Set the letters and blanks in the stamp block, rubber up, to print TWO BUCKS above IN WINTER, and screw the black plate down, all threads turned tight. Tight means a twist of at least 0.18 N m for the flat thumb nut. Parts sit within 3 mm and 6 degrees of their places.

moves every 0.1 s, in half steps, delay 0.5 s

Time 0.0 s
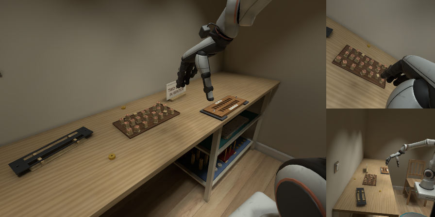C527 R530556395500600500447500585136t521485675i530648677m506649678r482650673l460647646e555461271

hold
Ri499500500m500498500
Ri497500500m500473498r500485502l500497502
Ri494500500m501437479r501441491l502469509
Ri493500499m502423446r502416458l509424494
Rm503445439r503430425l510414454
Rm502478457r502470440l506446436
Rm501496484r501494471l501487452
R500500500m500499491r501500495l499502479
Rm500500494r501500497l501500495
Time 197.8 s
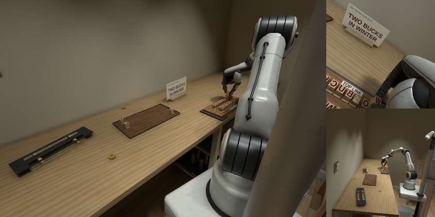C527 R606597492497600501435498576004t521549677i522584678m509564589r486561580l469560572e584510383

Ri500496499
R499496497t501506498i501494498
R497496497t501509497i502491497m499500498r499501498l500501499
Rt501508498m500501497r499501497l500501498
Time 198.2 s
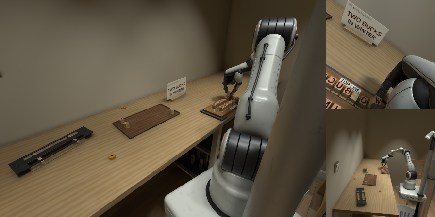C527 R607597493498600501435498576004t522548676i523585678m510563592r486560582l469558575e584510383

Rt501511497i502489497m500501496l500501498
Rt501515496i501485496r500501498l500501498
R500500500t502516495i502485495m500500498r500501498
R500512500t501515496i502486495
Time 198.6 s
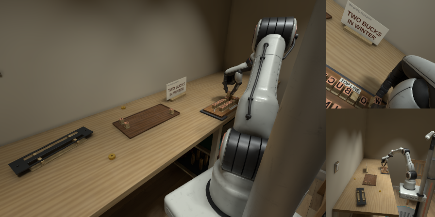C527 R607597493498600501435498576004t522548676i522584678m510563594r486559584l470557576e583509382

R501524498t501512497i502489496
R501528498t501510497i501491497m500500499r500501499
R501526498t501509497
R499520497t501508498i501492498l501500499
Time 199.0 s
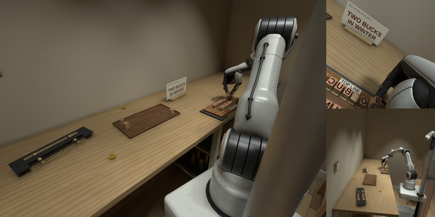C527 R606597492498600501435498576004t522549676i523584678m510564591r485560581l469559574e583509382

R499514497
R499510497t501510498i501490497
R499508497t501509498i501491497
Rt501508498i501492498
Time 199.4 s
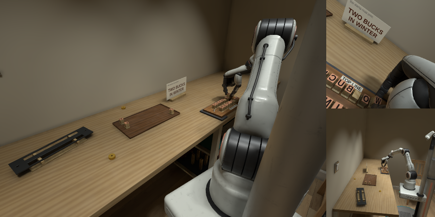C527 R607602493498600501435498576004t522549676i522584678m510564589r486561580l469559573e584511384

Rt501507498i501494498
Rt501506498i501495498m500500501l500500501
Rt501505499i501496499m500500502r500499501
Rt500504499i500497499
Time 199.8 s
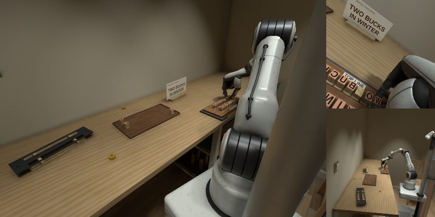C527 R607606493498600501435498576004t521548677i522584678m510564589r486561579l469559572e584511384

Rt500501500i500499500m500500499
R498498499t500499500i499500500r500501499l500500499
Rt500499500i500501500
Rt500498500i500502500
Rt500498500i500503500l501500500
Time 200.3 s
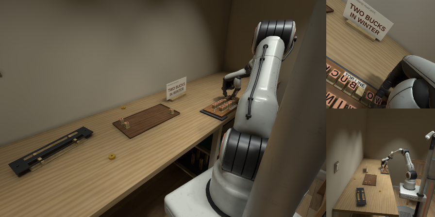C527 R607606492498600501435498576005t521548677i523584678m510564590r486561580l468559573e584511384

Rt500497500i499503500
R501496498t500498500m500499502r500499502l501499502
R501494498m500500503r499500505l501497504
R499484497i500501500m499498510r500498505l501497508
R495472496t501499500i500502500m499499506r500495506l500499505
R478460489t500493500i499508500m500497507r500496506l501500503
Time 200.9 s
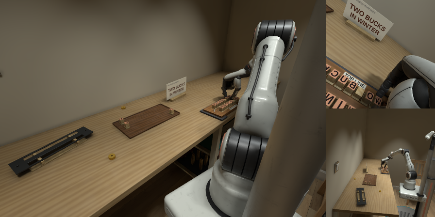C527 R606606493498600501435498576009t521545677i522586678m510564589r486561579l468559572e584511384

R458458479498498499500t500488500i499513500m500498505r500498505l501500502
R435466465t500484500i500516500m500499505l501500502
R415478457500496500500t500483500i500517500r500500503l500500502
R404488451t500482500i500517500m500501502r500500503l500500502
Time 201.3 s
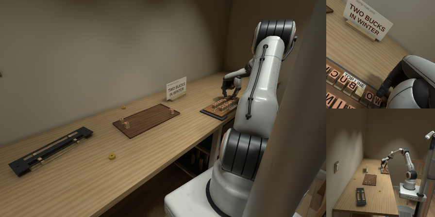C527 R606604493498600501435498576011t521543677i522589678m509562596r486560585l469556578e584510383

R403494449500496500500t500482500i500517500m500502503l500500502
R405498449t500486500i500513500r500501502l501500502
R404498451499496502500
R404498451l501499501
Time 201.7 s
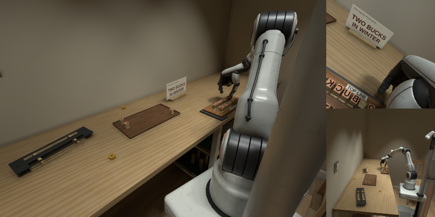C527 R596597487498600501435498576032t521529677i521605678m509560602r486556590l469556581e576502375

R402498451497496501500
R407498450498496499500
R405498449500496500500
R406498452499496502500
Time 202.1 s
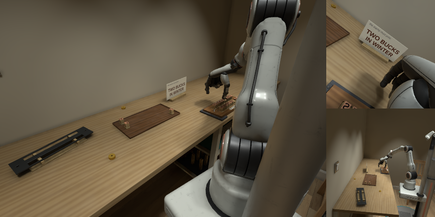C527 R577596478499600502433498574061t521510677i521623678m509562605r486556593l469556583e568495366

R404498451499496502500
R406498452499496502500
R404498451499496502500
R406500452499496502500
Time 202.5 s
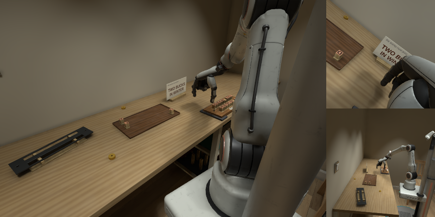C527 R556596467499600501431499572066t521507677i521626678m509562605r486557594l470555584e560490354

R406498452
R406498452499496502500
R408498453
R406498452499496502500
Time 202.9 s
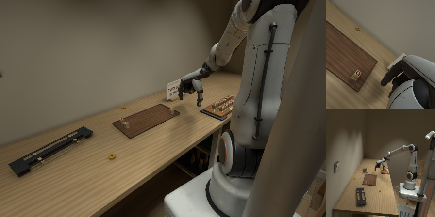C527 R532596455499600501429499570066t521507677i521626678m509562605r486557594l470555584e554487341

R405498449
R408498453501496503500
R406498452
R408498453499496502500
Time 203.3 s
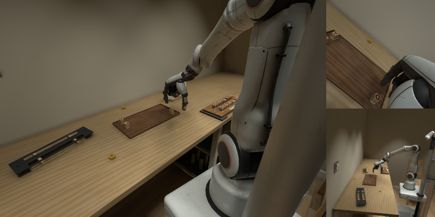C527 R511596445500600501427499569066t521507677i521626678m509562605r486557594l470555584e554487333

R406498452
R406498452499496504500
R405498449
R406498452499496502500
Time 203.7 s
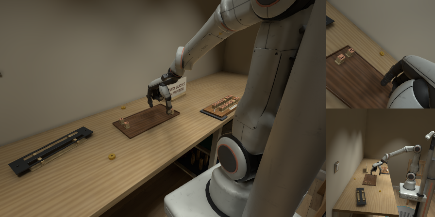C527 R490596434500600501426499567066t521507677i521626678m509562605r486557594l470555584e555487329

R406498452
R404500451499498502500
R406498452499496504500
R407498454
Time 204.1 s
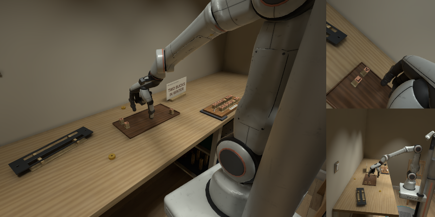C527 R472596425500600501424499565066t521507677i521626678m509562605r486557594l470555584e554487330

R406498452501496503500
R406498452
R406498452499498502500
R407500454499496502500
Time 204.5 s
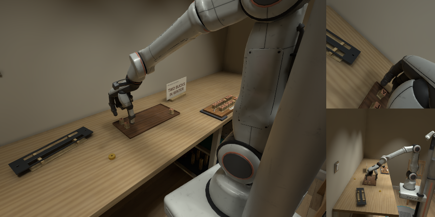C527 R451596414500600501423500564066t521507677i521626678m509562605r486557594l470555584e550487335

R405498454
R408498453499496504500
R408498453
R411498456499498502500
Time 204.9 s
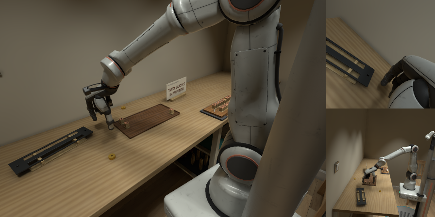C527 R429595403500600501421499561066t521507677i521626678m509562605r486557594l470555584e540488339

R421498459499496502500
R439498468
R464500482
R485498493
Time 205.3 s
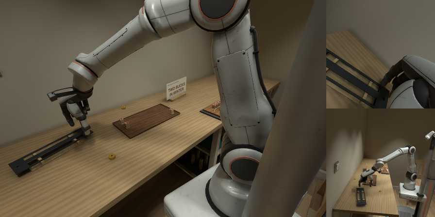C527 R408596393500600501420499559066t521507677i521626678m509562605r486557594l470555584e527492341

hold
hold
hold
hold
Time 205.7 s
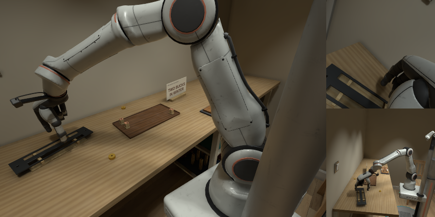C527 R391596384500600500418500558066t521507677i521626678m509562605r486557594l470555584e515497342

hold
hold
R506498502
hold
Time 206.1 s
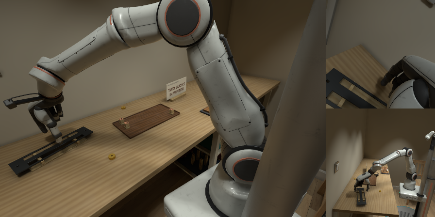C527 R388596383499600500418499558066t521507677i521626678m509562605r486557594l470555584e514497342

hold
R503496499
hold
Ri500501500m500500501
Rt500495500i503507501m499500514
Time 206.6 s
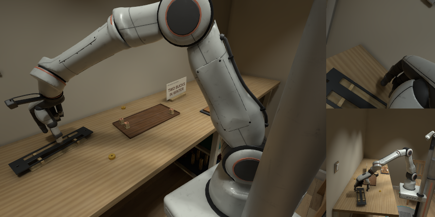C527 R389596383499600500418499558066t521507677i521626678m509562605r486557594l470555584e514497342

Rt500488500i507510501m498516545
Rt500482499i508517499m498546564
Rt500483498i508511499m501575553
Ri506508499m502567526
Ri504506499m502540505
Rm501517500
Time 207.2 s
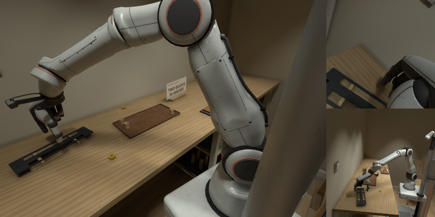C527 R389596383499600500418499558068t521506677i522628679m509561609r486557594l470555584e514497342

hold
Rm500503500
R502502501t500509502i500495501m500495500
R502512501t500515502i500490501m500489500
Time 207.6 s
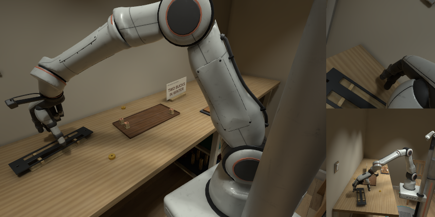C527 R389596383499600500418499558136t521484675i533646678m509639679r486557594l470555584e514497342

R503520499t500515501i500490500m500489500
R503520499t500510500m500489500
R502520501t500509500i500493499m500489500
R504520501t500504500i500491500m500490500
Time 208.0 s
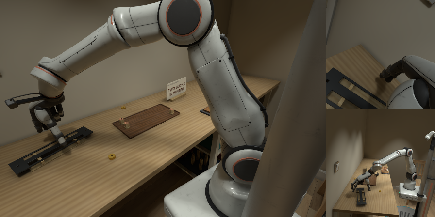C527 R389596383499600500418499558136t521484675i534647678m509649678r486557594l470555584e514497342

R504518501t500503500i500496500m500495500
R503516499t500501500i500496500m500498500
R503514499t500502500i500501500r500500499
R503514499t500499500r499500500
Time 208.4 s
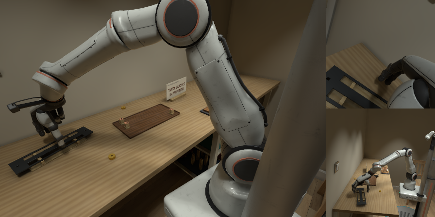C527 R389600383499600500418499558113t521501677i534635678m509636678r486557594l470555584e513498342

R502512501t500499500i500500499m500499500
R502512501t500503500i500497500m500497499r500501498l500500498
R502510501t500507500i500496500m500496499r500500496l501500496
R503508499t500501500i500499500m500501500r500500501l500500501
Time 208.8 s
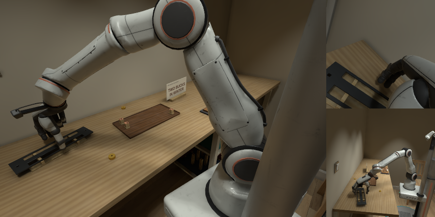C527 R389604383499600500418499558100t521506677i533628678m509627678r486557594l470555584e511499343

R503506499t500501500i500497500m500498500r500500501l500500502
R503504499t500499500i500499500r500500502l500500503
Rt500505499i500494500m500492500r500500501
R502498501t500510499i500489500m500489500
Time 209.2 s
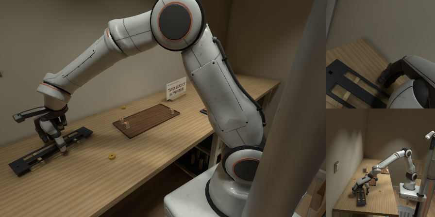C527 R389608383499600500418499558097t521507677i533626678m509625678r486557593l470555583e510500343

Rt500510500i500489500m500495500
Rt500504500i500495500m500495500
Rt500502500i500501500m500499500
Rt500506500i500498500m500497500r500501497l501501498
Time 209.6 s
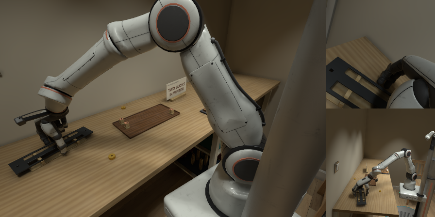C527 R389610383499600500418499558092t521510677i533624678m509623678r486557593l469555584e509500343

Rt501508500i500497500r500500496l501501496
Rr500500496
Rt501508500i500496500m500495499r500500496l501501496
Rr500500496l501501496
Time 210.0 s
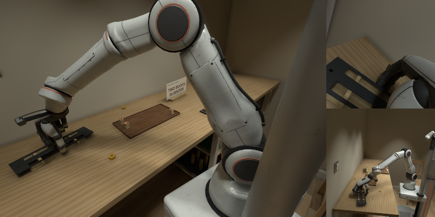C527 R389610383499600500418499558079t521515677i534616678m509616678r486557594l469555585e509500343

R503496499r500501496
R503492499r500501496l500501497
R503486499t500508499r500501496l500501497
R502482501
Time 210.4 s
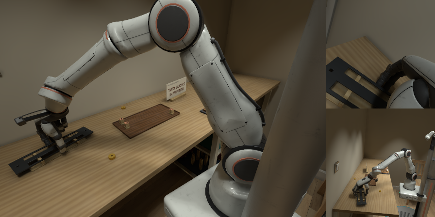C527 R389610383499600500418499558078t521516677i534616678m509616678r486557590l470556581e509500343

R502484501r500501496l500501497
R502490501
R503496499
Rt500508500r499502499l500501499
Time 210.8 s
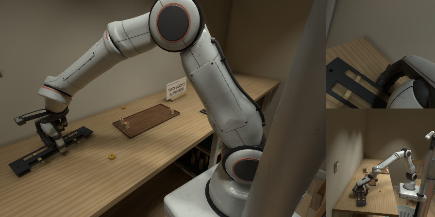C527 R389609383499600500418499558078t522516677i534615678m509615678r486558584l470558576e510500343

hold
R502494501
R504486501
R510476503
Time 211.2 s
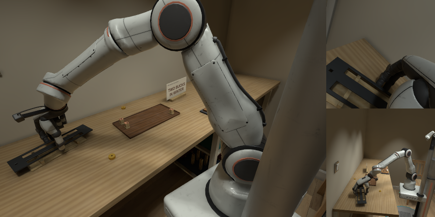C527 R389607383499600500418499558078t522516676i534615678m509615678r486559581l469559573e510499343

R524466510
R545462518
R565460527500502500500
R578468533
R583484536501502498500
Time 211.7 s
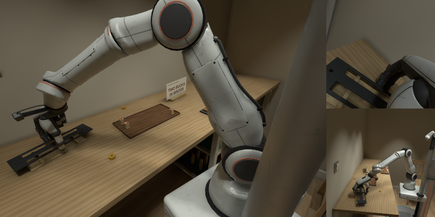C527 R389605384499600500418499558078t522516677i534615678m509615678r486560580l469560572e511499343

R585496537501504498500
R583498536
R585498537498502499500
R585498537499502497500
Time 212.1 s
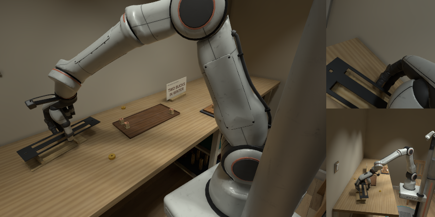C527 R402597389498600501419498558078t521516677i534615678m509615678r486560580l469560572e523493342

R587498537501504498500
R583498536
R585498537499502497500
R587498537499502497500
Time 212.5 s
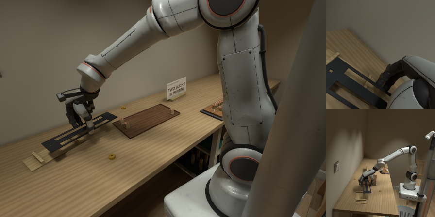C527 R418596396498600501420498560078t521516677i534615678m509615678r486560580l469560572e533490340

R585498537501502498500
R584498539501504498500
R586500539
R585500537
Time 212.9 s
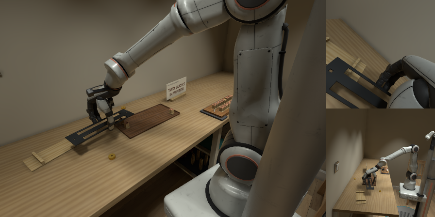C527 R436596404498600501421498561078t521516677i534615678m509615678r486560580l469560572e544488337

R583498536501502498500
R584498539
R586498539501504498500
R585500537
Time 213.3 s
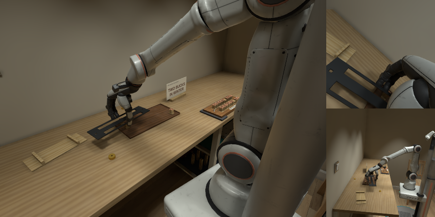C527 R457596414498600500423498563078t521516677i534615678m509615678r486560580l469560572e554487331

R583500536501502498500
R584502539499502497500
R584500539499502497500
R583500536501502498500
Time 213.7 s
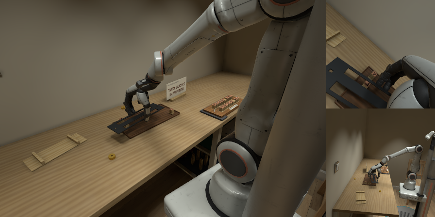C527 R473596421497600501423498564078t521516677i534615678m509615678r486560580l469560572e556487328

R583500536501504496500
R585500537
R584500539499502497500
R584500539499502497500
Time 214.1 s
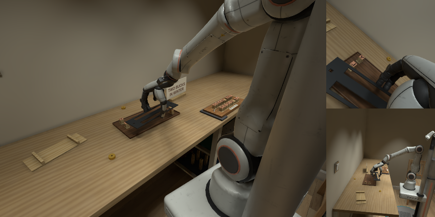C527 R492596429497600500425498566078t521516677i534615678m509615678r486560580l469560572e557487325

R582500538499504497500
R583500536
R583500536501502498500
R583500536501502498500
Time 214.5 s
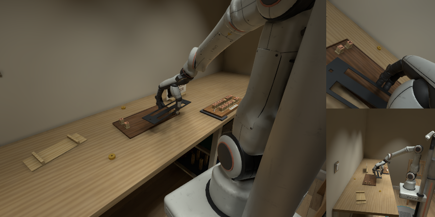C527 R512596438497600501426497567078t521516677i534615678m509615678r486560580l469560572e555487328

R585500537499504497500
R583500536
R584498539501502498500
R583498536501504498500
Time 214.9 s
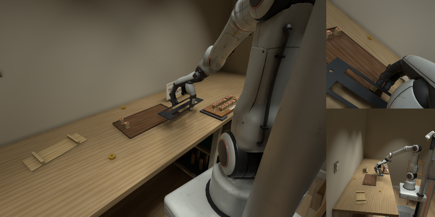C527 R530596446497600501428497569078t521516677i534615678m509615678r486560580l469560572e554487335

R581500536
R581500536501502498500
R581500536501502498500
R581498536501504498500
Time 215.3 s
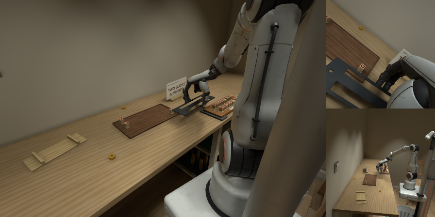C527 R549596455497600500429497570078t521516677i534615678m509615678r486560580l469560572e557488344

R581502536
R583510536501504498500
R583518536
R579520535
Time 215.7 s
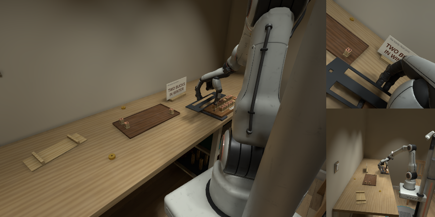C527 R568596463497600500430498572078t521516677i534615678m509615678r486560580l469560572e563490355

R566518529501502498500
R547514519
R526508510501502498500
R510502503
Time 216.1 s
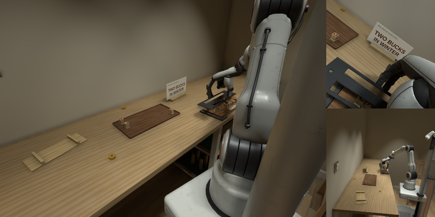C527 R584598470497600500432498573078t521516677i534615678m509615678r486560580l469560572e569494362

hold
hold
hold
hold
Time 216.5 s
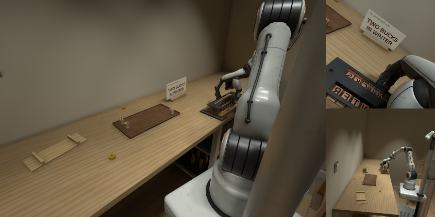C527 R597603476497600500433498574078t521516677i534615678m509615678r486560580l469560572e577500372

hold
R497498497
R495498496
hold
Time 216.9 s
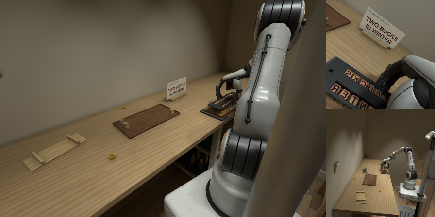C527 R597603476498600500433498574078t521516677i534615678m509615678r486560580l469560572e577500372

hold
hold
hold
R499500497
R499502497
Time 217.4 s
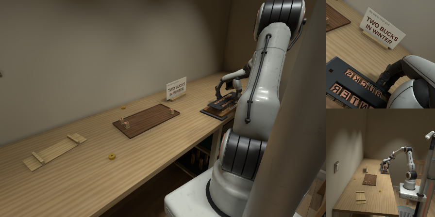C527 R597603476498600500433498574078t521516677i534615678m509615678r486560580l469560572e577500372

R500502500
R500502500
R499504497
R499506497
R499508497
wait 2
